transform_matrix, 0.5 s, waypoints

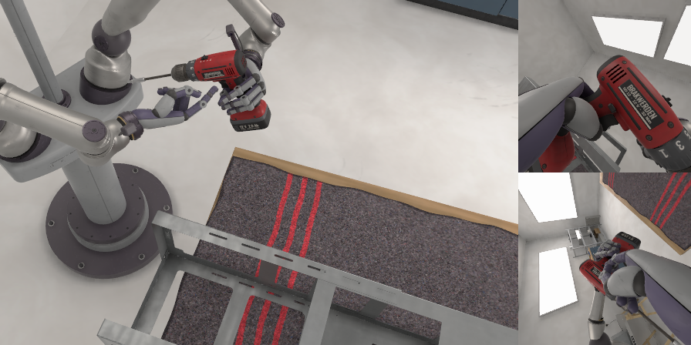R 454 134 511, -30 83 46, 55 55 -63, 0, tips 36 86 104, 29 124 133, 6 28 83, -11 24 77. L 530 182 447, 8 -99 -8, -89 -3 -45, 0, tips 16 -46 134, 23 -53 137, 5 -49 135, -12 -55 132. Camera 1069 -342 1399, -32 40 -86, 72 69 6
right matrix: 0.780 0.547 -0.304 0.454 -0.063 0.552 0.832 0.134 0.623 -0.629 0.465 0.511; gripper: 0.000; thumb: 0.036 0.086 0.104; index: 0.029 0.124 0.133; middle: 0.006 0.028 0.083; ring: -0.011 0.024 0.077
left matrix: -0.441 -0.894 0.079 0.530 -0.108 -0.035 -0.994 0.182 0.891 -0.446 -0.081 0.447; gripper: 0.000; thumb: 0.016 -0.046 0.134; index: 0.023 -0.053 0.137; middle: 0.005 -0.049 0.135; ring: -0.012 -0.055 0.132

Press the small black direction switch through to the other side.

right matrix: 0.780 0.548 -0.304 0.453 -0.062 0.550 0.833 0.149 0.623 -0.630 0.463 0.515; thumb: 0.035 0.086 0.104; index: 0.030 0.124 0.133; middle: 0.005 0.028 0.083
left matrix: -0.430 -0.899 0.078 0.530 -0.119 -0.029 -0.992 0.182 0.895 -0.436 -0.095 0.449; thumb: 0.021 -0.077 0.118; index: 0.021 -0.030 0.125; middle: 0.005 -0.043 0.131; ring: -0.012 -0.053 0.131
